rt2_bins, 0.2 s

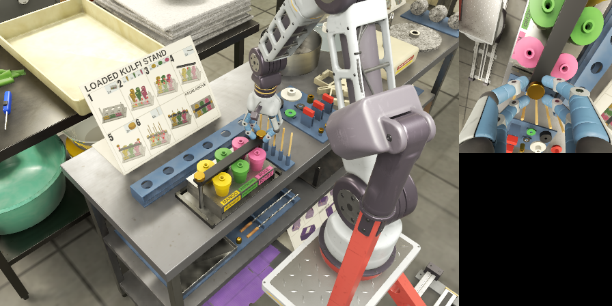R 644 -124 145, 0 1 -100, 91 41 0, 21, tips 19 -18 146, 18 18 147, -18 18 147, -18 -18 146. Camera 36 609 992, 51 -50 -70, -70 -72 0

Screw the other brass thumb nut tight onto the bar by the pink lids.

0 128 128 128 127 128 212 213 128 128 128 128 128 128 128 128 128 128 128 128
